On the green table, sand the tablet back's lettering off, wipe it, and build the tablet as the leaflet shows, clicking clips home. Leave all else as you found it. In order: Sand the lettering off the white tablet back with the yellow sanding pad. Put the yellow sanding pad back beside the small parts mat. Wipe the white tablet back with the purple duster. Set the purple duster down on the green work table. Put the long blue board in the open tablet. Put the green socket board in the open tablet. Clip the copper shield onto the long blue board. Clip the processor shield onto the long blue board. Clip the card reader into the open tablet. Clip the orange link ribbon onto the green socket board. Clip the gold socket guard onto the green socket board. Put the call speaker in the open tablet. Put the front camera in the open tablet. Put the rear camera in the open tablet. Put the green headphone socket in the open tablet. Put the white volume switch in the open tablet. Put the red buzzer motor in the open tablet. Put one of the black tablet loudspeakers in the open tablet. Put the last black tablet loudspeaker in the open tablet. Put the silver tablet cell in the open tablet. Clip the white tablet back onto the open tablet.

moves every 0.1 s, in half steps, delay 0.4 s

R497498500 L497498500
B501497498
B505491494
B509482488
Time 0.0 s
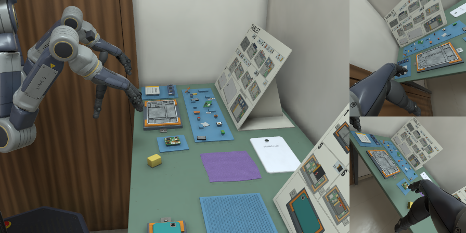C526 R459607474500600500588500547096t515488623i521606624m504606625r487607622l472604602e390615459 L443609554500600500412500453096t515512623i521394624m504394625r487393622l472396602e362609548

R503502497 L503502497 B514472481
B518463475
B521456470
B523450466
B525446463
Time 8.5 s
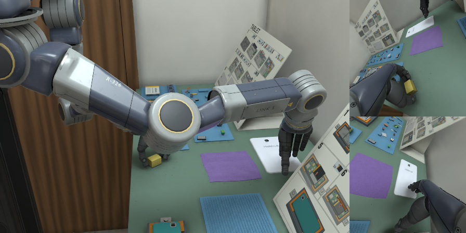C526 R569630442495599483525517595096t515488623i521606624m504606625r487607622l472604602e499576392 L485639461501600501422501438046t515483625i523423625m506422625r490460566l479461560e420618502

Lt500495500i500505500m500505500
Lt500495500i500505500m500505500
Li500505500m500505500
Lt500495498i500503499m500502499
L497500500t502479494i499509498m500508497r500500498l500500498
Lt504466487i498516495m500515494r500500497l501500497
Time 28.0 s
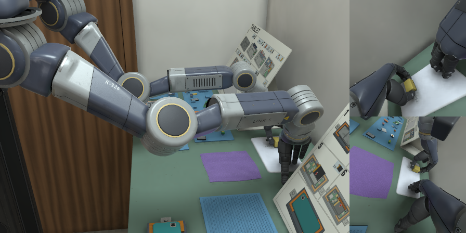C526 R570637442498599487525514596096t515488623i521606624m504607625r487607622l472604602e498578393 L576638484502600500400502491027t517473624i524431625m507431625r490457556l478458551e472594479

L495488512
Rm500495501 L474494500
L458500496
L468508496
L489516499
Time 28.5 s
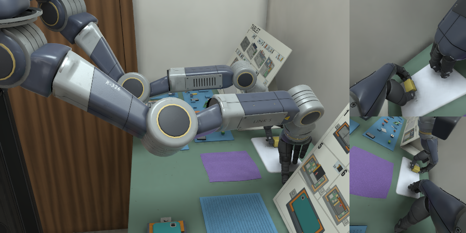C526 R571637443498599487525513596096t515488623i521606624m505606626r487607622l472604602e498578393 L576637482501600500400501491028t516473624i524431625m507431625r490457556l478458551e472594478

L500518500e500498497
L500514497
L501514479
L502514467
L498514510
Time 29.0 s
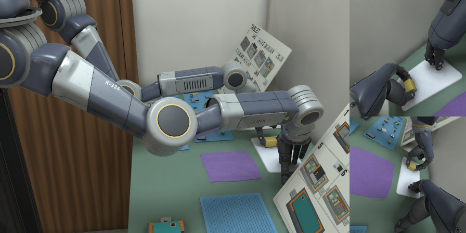C526 R570637442498599487525514596096t515488623i521606624m504607625r487607622l472604602e498578393 L570638481501600500400501491028t516473624i524431625m507431625r490457556l478458551e466599477

L492514553
L496514517
L501514460
L497514487
L492514540
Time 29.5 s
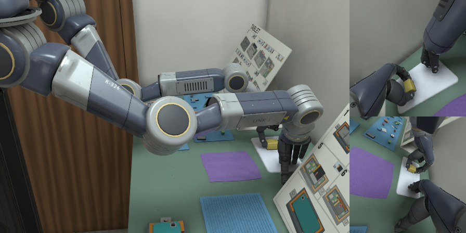C526 R570637443498599486525514596096t515488623i521606624m504606625r487607622l472604602e498578393 L571638480502600500400502491027t516473624i524431625m507431625r490457556l478458551e466598476

L495514512
Rm501493503 L498514460e499492483
L495514488
L492514540
L496514514
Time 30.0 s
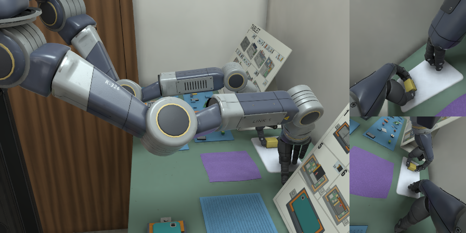C526 R570637442498599487525514596096t515488623i521606624m504607625r487607622l472604602e498578393 L570638483502600500400502491027t517473624i524431625m507431625r490457556l478458551e466599478

L501514460
L498514488
Rm501495501 L492514540
L495514512
L501514460
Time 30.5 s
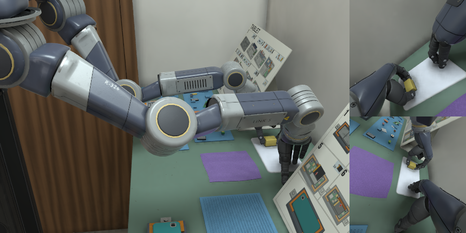C526 R570637442498599487525513596096t515488623i521606624m504607626r487607622l472604602e498578393 L570638483502600500400502491027t516473624i524431625m507431625r490457556l478458551e466598477

L498514488
L492514540
L495514512e497502500
L498514460e500492482
L495514488
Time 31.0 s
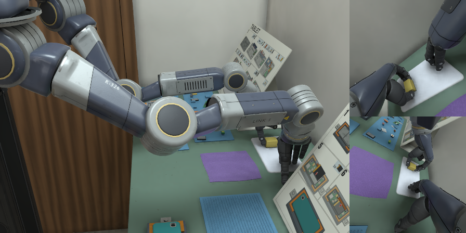C526 R570637443498599486525514596096t515488623i521606624m504606625r487607622l472604602e498578393 L571638480502600500400502491027t514473624i523431625m507431625r490457556l478458551e467598476

L493514542
L496514514
L501514457
L498514466
L495514509
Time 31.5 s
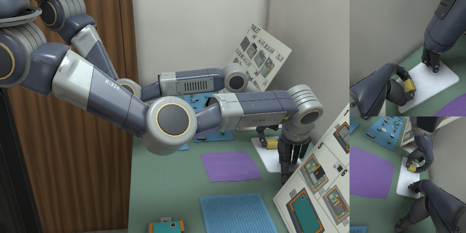C526 R570637443498599486525514596096t515488623i521606624m504606625r487607622l472604602e498578393 L570638480502600500400502491027t516473624i524431625m507431625r490457556l478458551e466598476

L494514524
Rm501494502
hold
Rm501493502
L495514504
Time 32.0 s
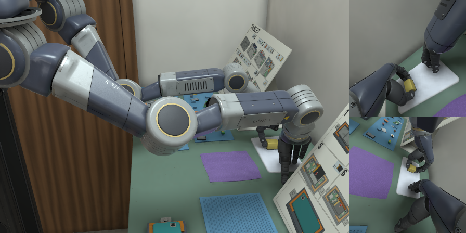C526 R570637442498599487525514596096t515488623i521606624m504607625r487607622l472604602e498578393 L571638480502600500400502491027t516473624i524431625m507431625r490457556l478458551e467598476

L497514484
L498514473
Rm501493502 L495514512
L491514555
Rm501494502 L494514515
